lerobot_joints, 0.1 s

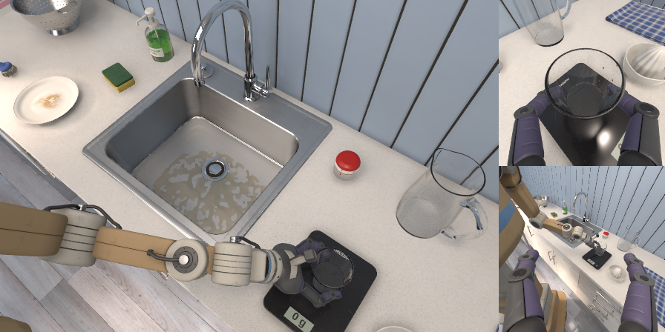R joints 50 53 -24 124 -62 26 163, 341 -119 1363, 6 94 -34, 100 -5 5, 126, tips 0 -74 146, 0 74 147. L joints 8 16 -21 86 6 -39 112, 534 282 995, 80 1 -60, 1 -100 -1, 66, tips 0 46 146, 0 -37 146. Torso joints 737. Camera 379 95 1725, 3 54 -84, 99 -12 -4
{"right_j1.pos": 49.8, "right_j2.pos": 53.4, "right_j3.pos": -24.0, "right_j4.pos": 123.9, "right_j5.pos": -62.0, "right_j6.pos": 25.5, "right_j7.pos": 163.5, "right_grip.pos": 100, "right_thumb_x.pos": 0.0, "right_thumb_y.pos": -74.4, "right_thumb_z.pos": 146.1, "right_index_x.pos": 0.0, "right_index_y.pos": 73.6, "right_index_z.pos": 146.7, "left_j1.pos": 7.7, "left_j2.pos": 16.0, "left_j3.pos": -20.6, "left_j4.pos": 85.8, "left_j5.pos": 5.7, "left_j6.pos": -38.6, "left_j7.pos": 112.0, "left_grip.pos": 53, "left_thumb_x.pos": 0.0, "left_thumb_y.pos": 45.5, "left_thumb_z.pos": 146.0, "left_index_x.pos": 0.0, "left_index_y.pos": -37.3, "left_index_z.pos": 146.3, "t1.pos": 737.2}

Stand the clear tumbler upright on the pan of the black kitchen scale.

{"right_j1.pos": 49.8, "right_j2.pos": 53.5, "right_j3.pos": -24.0, "right_j4.pos": 123.9, "right_j5.pos": -61.9, "right_j6.pos": 25.5, "right_j7.pos": 163.5, "right_grip.pos": 100, "right_thumb_x.pos": 0.0, "right_thumb_y.pos": -74.4, "right_thumb_z.pos": 146.1, "right_index_x.pos": 0.0, "right_index_y.pos": 73.6, "right_index_z.pos": 146.8, "left_j1.pos": 8.1, "left_j2.pos": 15.1, "left_j3.pos": -21.0, "left_j4.pos": 82.2, "left_j5.pos": 6.3, "left_j6.pos": -35.6, "left_j7.pos": 111.6, "left_grip.pos": 41, "left_thumb_x.pos": 0.0, "left_thumb_y.pos": 19.0, "left_thumb_z.pos": 141.9, "left_index_x.pos": 0.0, "left_index_y.pos": 1.4, "left_index_z.pos": 133.4, "t1.pos": 737.2}
